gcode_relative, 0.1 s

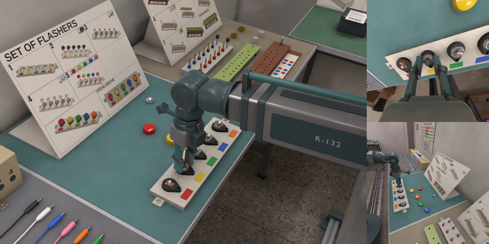R 538 -8 39, 0 0 -100, -26 -97 0, 26. Camera 213 649 771, 35 -69 -63, -86 -50 6

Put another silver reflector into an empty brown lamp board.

G91 G1 X0.0 Y0.0 Z0.0 A0.0 B0.0 C0.0 S39.8
